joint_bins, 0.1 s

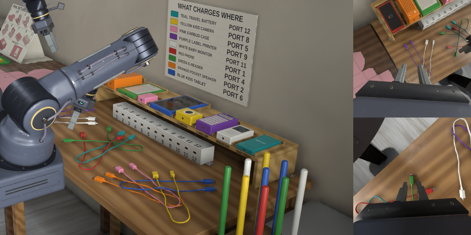R joints -6 71 43 93 -46 56 -71, 351 127 68, -30 24 -93, 62 78 0, 25. L joints 15 14 -21 89 9 61 -76, 450 438 262, 28 -20 -94, -58 -81 0, 30. Torso joints 539. Base. Camera -403 -1260 696, 62 70 -35, 76 -65 5

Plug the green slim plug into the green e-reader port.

128 131 125 128 126 124 129 57 128 128 128 128 128 128 128 71 128 128 128 128
